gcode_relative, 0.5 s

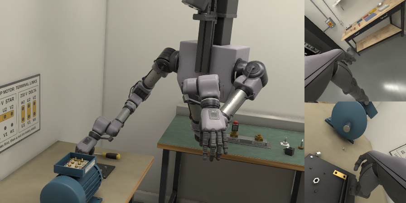R 320 -508 51, 7 -18 -98, 99 9 5, 11, tips 16 28 108, 22 64 109, 5 44 74, -11 40 66, -27 38 59. L 564 263 422, 0 0 -100, -80 -61 0, 96, tips 15 12 123, 26 -105 124, 5 -106 125, -16 -106 122, -40 -102 103. Base. Camera 1650 747 883, -81 -53 -26, -56 83 7

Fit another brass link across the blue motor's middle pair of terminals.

T1 G91 G1 X-3.4 Y23.0 Z-31.3 A-1.9 B1.2 C-2.7 S11.2
